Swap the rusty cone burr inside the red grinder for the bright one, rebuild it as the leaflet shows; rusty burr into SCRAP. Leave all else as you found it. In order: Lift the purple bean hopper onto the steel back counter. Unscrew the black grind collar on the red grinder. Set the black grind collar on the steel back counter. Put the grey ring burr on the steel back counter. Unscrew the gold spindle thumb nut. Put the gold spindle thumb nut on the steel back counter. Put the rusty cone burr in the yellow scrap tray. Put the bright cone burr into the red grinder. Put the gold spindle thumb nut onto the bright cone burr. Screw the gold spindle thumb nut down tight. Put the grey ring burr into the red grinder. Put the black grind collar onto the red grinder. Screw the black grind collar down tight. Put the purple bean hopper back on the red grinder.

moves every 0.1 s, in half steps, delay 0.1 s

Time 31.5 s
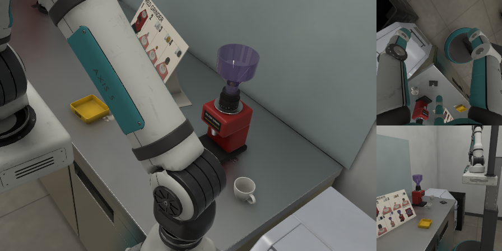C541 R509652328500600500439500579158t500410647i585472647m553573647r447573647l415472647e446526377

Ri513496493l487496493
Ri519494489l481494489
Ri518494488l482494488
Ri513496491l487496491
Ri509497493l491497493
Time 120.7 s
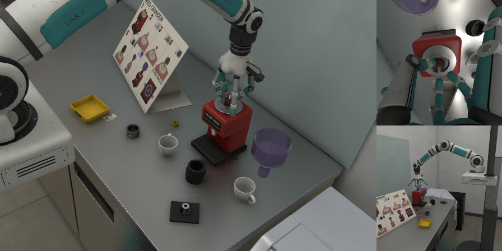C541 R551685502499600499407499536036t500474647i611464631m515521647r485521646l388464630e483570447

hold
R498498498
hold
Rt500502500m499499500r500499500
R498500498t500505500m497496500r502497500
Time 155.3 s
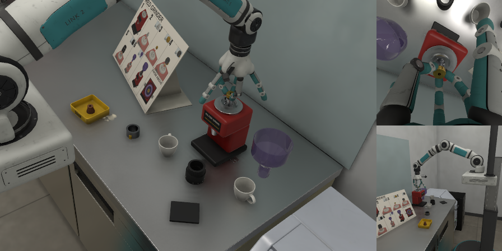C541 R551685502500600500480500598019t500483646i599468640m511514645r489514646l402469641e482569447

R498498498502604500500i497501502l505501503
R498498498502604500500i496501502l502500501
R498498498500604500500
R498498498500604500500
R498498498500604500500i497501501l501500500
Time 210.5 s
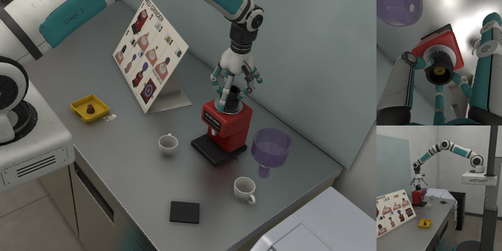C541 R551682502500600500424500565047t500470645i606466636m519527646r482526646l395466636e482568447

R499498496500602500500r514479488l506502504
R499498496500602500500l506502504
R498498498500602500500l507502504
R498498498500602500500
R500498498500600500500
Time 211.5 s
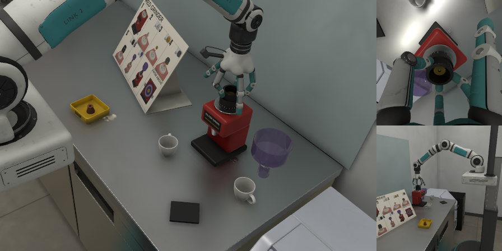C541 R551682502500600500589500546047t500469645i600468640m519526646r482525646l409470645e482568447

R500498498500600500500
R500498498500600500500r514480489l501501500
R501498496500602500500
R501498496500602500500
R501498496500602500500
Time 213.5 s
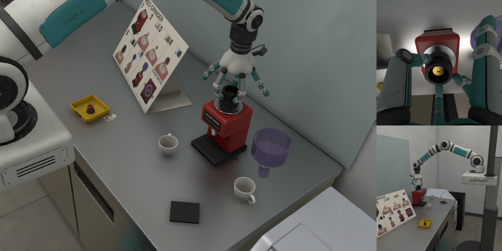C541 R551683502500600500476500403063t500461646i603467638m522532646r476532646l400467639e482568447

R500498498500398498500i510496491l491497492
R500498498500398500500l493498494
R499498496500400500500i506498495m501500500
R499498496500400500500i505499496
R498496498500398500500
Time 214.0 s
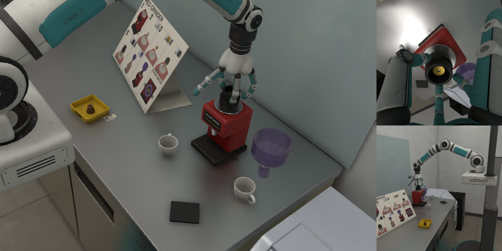C541 R551683502501600500567499426063t500460647i610464632m523532646r477532646l388464629e482568447

R498498498500398500500
R500498498500400500500
R500498498500400500500
R499498496500398500500
R499498496500398500500
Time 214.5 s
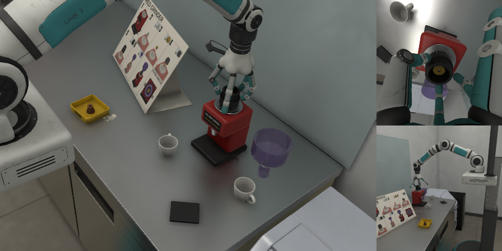C541 R551683502500600500599500514064t500460647i611464631m524532646r477532646l387464629e482568447

R500498498500400500500
R498498498500400500500
R498498498500398500500
R498496498500398500500
R499498496500400500500
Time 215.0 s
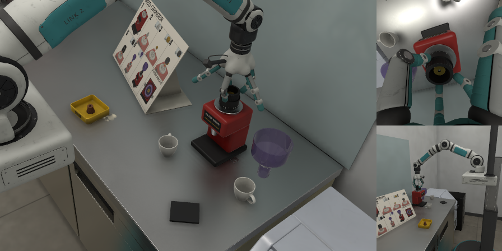C541 R551683502500600500543500590064t500460647i611464631m524532646r477532646l387464629e482568447

R501498496500400500500
R500498498500400500500t500503500m499499500r501498500
R498498498500398500500t500505500m497497500r503496500
R498498498500398500500t500505500
R499498496500400500500t500505500m497497500r503496500
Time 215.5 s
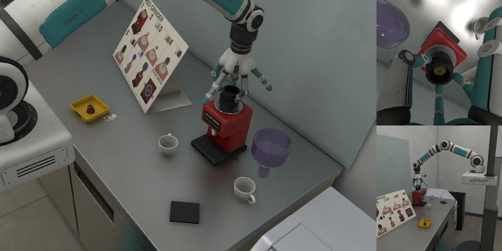C541 R551683502499600500449500586058t500464647i611464631m522530646r478530646l387464629e482568447

R499498496500406498500t500505500m498497500r503496500
R498498498500442498500t500505500m498497500
R498498498500480500500t500503500m498496500r500501500
Rt500506498m498497499r504496498
Rt500516492i499500501m492489495r510488494l504501504
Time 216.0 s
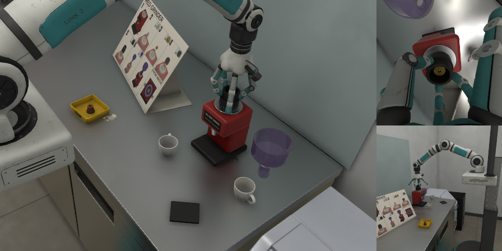C541 R551683502500600500411500546051t500468647i611464631m520528647r479528647l387464629e482568447

R498498498500508500500t500525486i496501504m487482490r515481489l506501505
R498498498500544500500t500527485i493502506m486480489r516479488
R498498498500582500500i493502506m485481489l506502505
R498496498502596500500i494502505l506502505
R498496498502600500500i495502504l506502505
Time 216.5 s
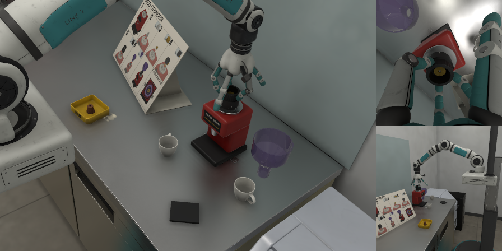C541 R551683502500600500439500579048t500470646i605466636m520526646r481526646l394465635e482568447

R498496498500600500500i496501503l506502504
R498496498500600500500m484482489l506502504
R500496498500600500500l506502504
R500496498500600500500l506502504
R500496498500600500500
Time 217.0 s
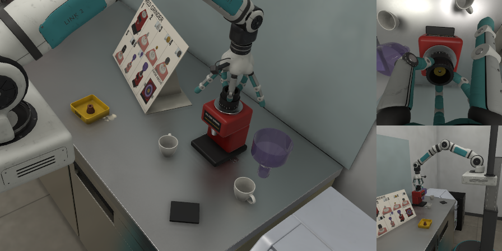C541 R551683502500600500530500595048t500470646i600467640m520526646r481526646l403468641e482568447

R500496498500600500500
R500496498500598500500
R502496498500598498500
R502496498500600498500
R502496498500600500500
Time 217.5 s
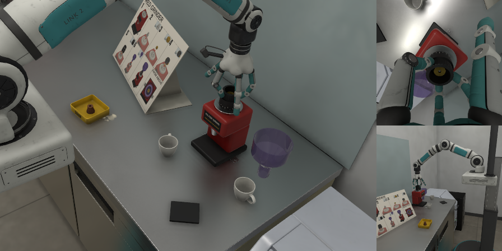C541 R550683502500600500595500530048t500470646i600467640m520526646r480526646l406470644e482568447

R503496497502600500500
R503496497500600498500
R503496497500596500500
R503496497500584500500i499500500m483482489r515480489
R503496495500574500500
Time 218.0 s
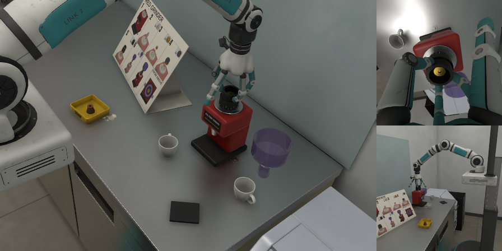C541 R550683503500600500585500448048t500470646i600467640m519526646r480526646l406470644e482568447

R501496494500570498500
R501496494500568498500i496502502m483483489
R503496495500568500500i494502503
R503496495500562500500
R503496495500536500500i494502503m477486488r509477489
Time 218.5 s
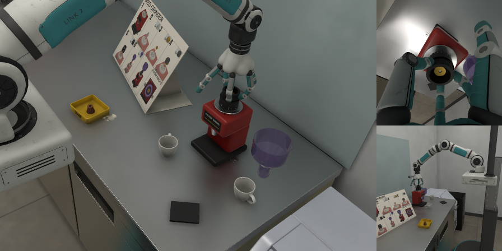C541 R550683503500600500534500406048t500470646i596469642m523524646r484528646l406470644e482568447

R503496495500514500500i495502503m474488488r505475489
Rt501526486m472490488r503473489
hold
Rt501518492m481492493r505482493
R505496495500506498500t500504498i501500499m495498499r501496499
R506494493t500499500m501500500r500501500
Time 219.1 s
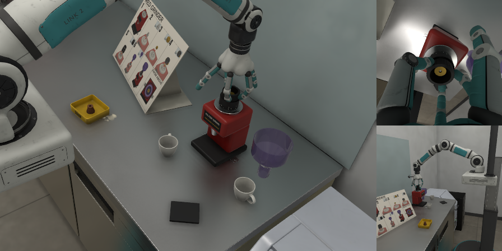C541 R550683503499600500521500402048t500470646i589471645m526522646r487530646l406470644e482568447

Rm501501500
R501496494t500501499r500500499
Rt500501499m501502500r500501499
Rt500499499m502504500r498503500
Rt500493499i509497495m502508500r493505500l492497495
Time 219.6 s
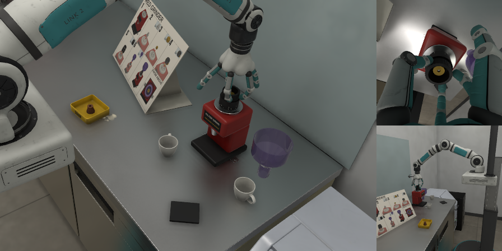C541 R551683502500600500519500402053t500466647i590471644m527523646r486531646l406470644e482568447

Rt500491500i513496492m499509501r492503501l487496491
Rt500493500i513496492m497507501r492501501l487496490
R498498498t500498501i511496492r495499501l489497491
R498484498t500497500i509497494m500504500r495502500l492497493
R498464498t500494500i507497494m503506500r495505500l494498495
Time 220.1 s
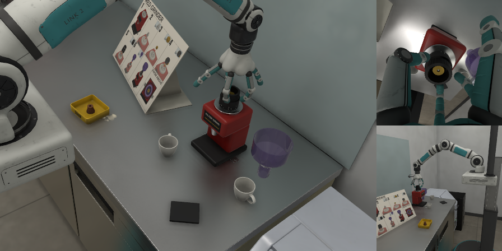C541 R551683502500600500518500402067t500458646i604467636m526532647r477534647l393465634e482568447

R508450490500492500500t500491500i506498495m505509500r494508500
R523444478500482500500t500489500m506510500r493509500
R544456458500474500500t500489500i503499497m507510500r493509500
R566474441500468500500t500489500i503499497m507510500r492510500
R576496433500464502500t500489500i503499497m507510500r493510500
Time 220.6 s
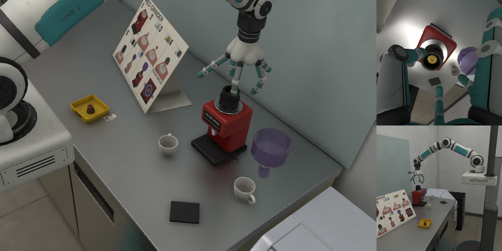C541 R556671498501600500530500405092t500445646i610464631m532543647r469543647l387463629e482563443

R578512433500464500500t500489500m507510500r493510500
R573530436500464500500t500489500m507510500r493510500
R569546439500462500500t500489500m507510500r493509500
R559564447500462498500t500488500m507509500r493509500
R544580458500464498500m505507500
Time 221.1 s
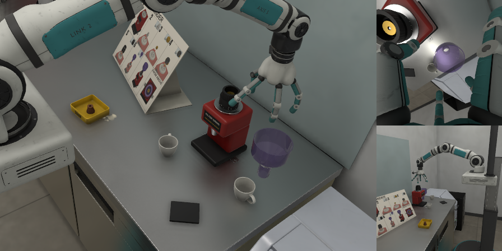C541 R575675482499600500559500419124t500430647i611464631m541557647r459557647l387463629e494576436

R528578473500470498500
R513568487500476498500
R503542495500484498500
R498516498
hold
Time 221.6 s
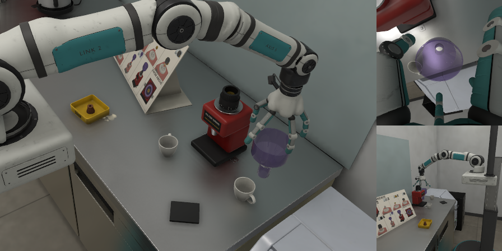C541 R585696474500600500580500440144t500420647i611464631m547565647r454564647l387463629e500592434

R497498497500500500500
hold
R498508498
R497522495
R497534495
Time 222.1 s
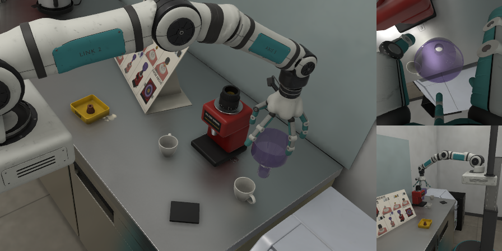C541 R584698474500600500580500441144t500420647i611464630m547565647r454564647l387463629e500593434

R498540498t500502500i501500499
R498538500t500505500m498498499r501498499
R498528500t500506500m498497500r502497500
R497518497i502499498m498497500r502497500
R497512497m497496500r503496500
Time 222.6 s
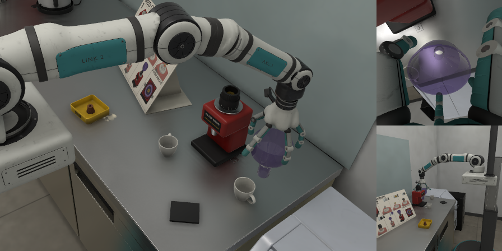C541 R585707474500600500580500441138t500424647i610464632m546563647r455562647l387463629e501600435

Rt500501500
Rt500501500m497496500r503497500
R498498498t500502500m497496500r503496500
Rt500503500m497496500r503496500
Rt500503500m497496500r503496500
Rt500503500m497496500r503496500
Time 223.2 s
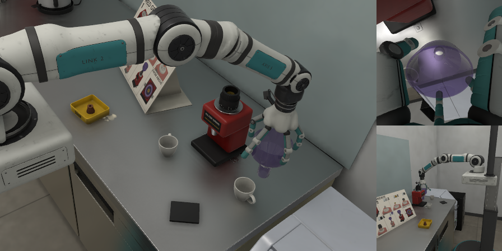C541 R584709474500600500580500441125t500428647i612464630m541557647r459556647l387463629e501602435

Rt500503500m497496500r503496500
Rt500504500m497496500r503496500
Rt500504500m497496500r503496500
Rt500501500m499500500r500499500
Rt500514500i499500500m492489500r508489500l502501502
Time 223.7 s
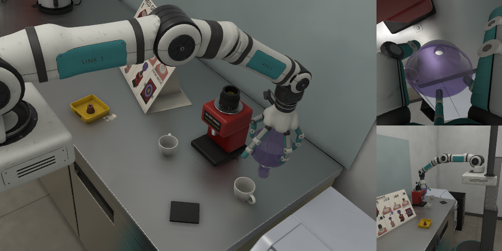C541 R584709474500600500580500441115t500432646i612464630m538552647r462552647l387463629e501602435

R498490500t500529497i497501503m484479497r515479497l505501504
R498478500t500539493i494502505m479471494r521471494l506502505
R498454500i494502505l506502505
R496428499t500539492i494502505m479469493r522470493l506502505
R494406501i494502505r522470492l506502505
R491394502l506502504
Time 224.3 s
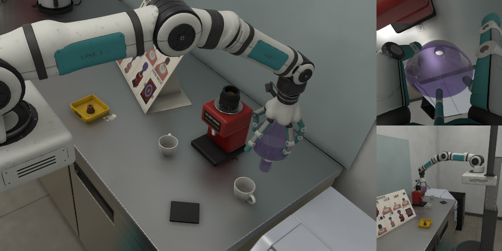C541 R584699474500600500580500441111t500435646i604466637m537552647r464551647l394466635e500594434

R488388508l506502504
R483388511l506502504
R476392515l507502504
R471394520
R463398529
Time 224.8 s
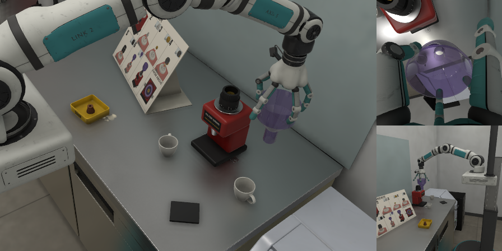C541 R581670477501600500580500441111t500435646i600467640m537552647r464551647l403469642e494574433

R455404535l503501502
R443416543
R434428551
R426448559
R420470564
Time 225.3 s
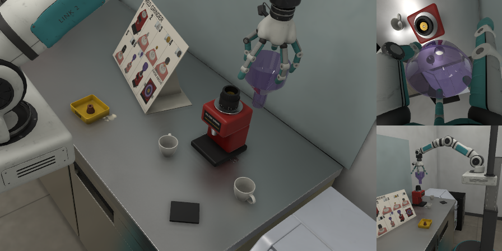C541 R567646488501600500580500441111t500435646i600467640m537552647r464551647l408470645e482558436

R430494556m478469492l499500499
R448512540
R471518520
R489514506l502501500
R498508498
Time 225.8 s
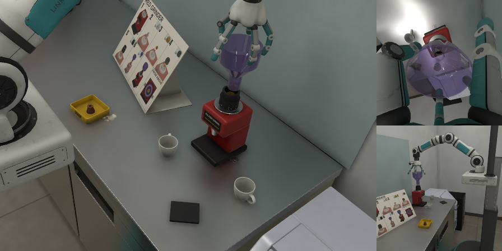C541 R551645502500600500580499441111t500435646i600467640m537552647r464551647l408470644e474553440

hold
hold
R499498496
R497500497
R494504499
R496512499
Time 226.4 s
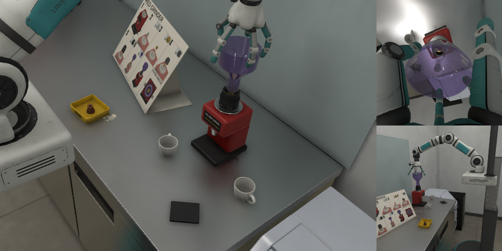C541 R551647502500600500580500441111t500435646i600467640m537552647r464551647l410471644e475553441

R498518498
R499522496
R499522496
R499522496
R499520496
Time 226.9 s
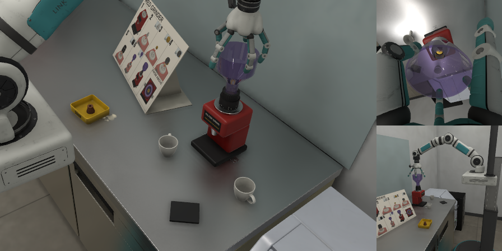C541 R550652502500600500580500441111t500435646i600467640m537552647r464551647l410471644e475554441

R499524496
R498530498
R498522498
R498510498
R498500498
